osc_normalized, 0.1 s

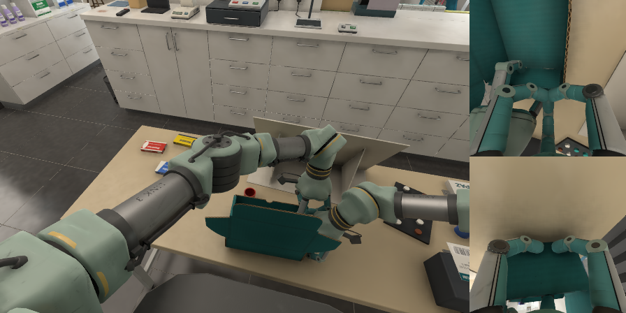R 425 -105 13, -12 41 -90, -86 41 30, 17, tips 0 -16 132, 14 8 132, -15 8 133. L 494 -106 68, -23 -3 -97, 82 53 -21, 0, tips 0 7 127, 5 -4 128, -7 -3 128. Base. Camera 103 17 670, 68 16 -71, 23 -97 0

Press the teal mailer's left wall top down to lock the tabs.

[0.000, 0.000, 0.000, 0.000, 0.000, 0.000, 0.97, 0.000, 0.000, 0.000, 0.000, 0.000, 0.000, 0.001, 0.000, -0.006, 0.001, -0.001, 0.012, 0.000, 0.000, 0.000, 0.99, 0.000, 0.000, 0.000, 0.000, 0.000, 0.000, 0.000, 0.000, 0.000, 0.000, 0.000, 0.000]
